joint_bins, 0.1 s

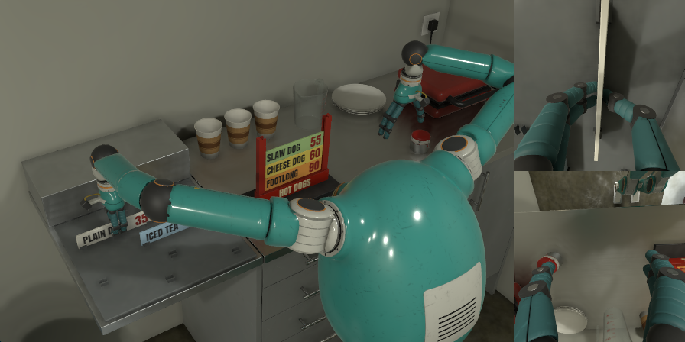R joints 90 102 -53 126 116 -98 -40, 329 -329 186, 0 0 -100, 0 100 0, 126, tips 0 -75 146, 12 74 147, -12 74 147. L joints 94 80 -94 63 -72 78 0, 524 521 32, -1 1 -100, 100 -1 -1, 0, tips 0 10 145, 12 -7 147, -12 -7 146. Torso joints 467. Base. Camera -779 887 1199, 68 -43 -60, -53 -85 0

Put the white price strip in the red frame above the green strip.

128 128 128 128 128 128 128 255 128 128 128 128 128 128 128 128 128 129 128 128 128 128 129 128 0 128 128 128 128 128 128 128 128 128 128 128 128 128
